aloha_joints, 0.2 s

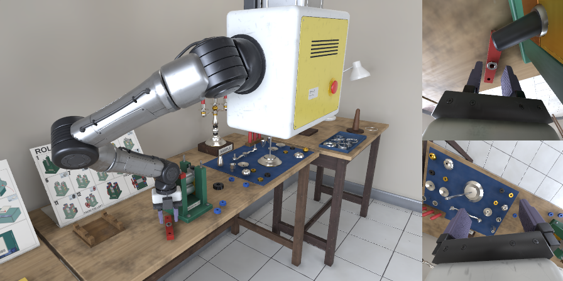R joints -42 121 12 125 96 -71 12, 327 -422 320, -31 -21 -93, -57 82 0, 94. L joints 60 37 -117 110 48 -61 -127, 331 165 49, 0 0 -100, -59 -81 0, 39. Torso joints 488. Base. Camera -376 710 625, 64 -70 -32, -74 -67 -2
[1.056, 0.650, -2.034, 1.915, 0.831, -1.064, -2.210, 0.41, -0.736, 2.108, 0.205, 2.181, 1.683, -1.238, 0.201, 1.00, 0.488, 0.000, 0.000, 0.000]

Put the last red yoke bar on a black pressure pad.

[1.055, 0.651, -2.035, 1.913, 0.829, -1.062, -2.210, 0.41, -0.736, 2.108, 0.205, 2.181, 1.683, -1.238, 0.201, 1.00, 0.488, 0.000, 0.000, 0.000]
